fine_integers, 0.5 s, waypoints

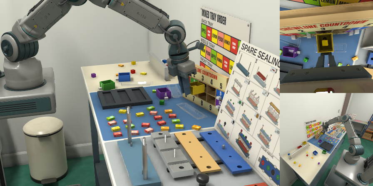R 635 -283 85, 21 6 -98, 27 -96 0, 13. Base. Camera 205 -1472 558, 20 91 -36, 97 -22 -3
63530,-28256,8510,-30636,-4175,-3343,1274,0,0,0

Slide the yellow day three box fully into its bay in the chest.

64710,-27851,8404,-30658,-4059,-3335,674,1,-1,-3
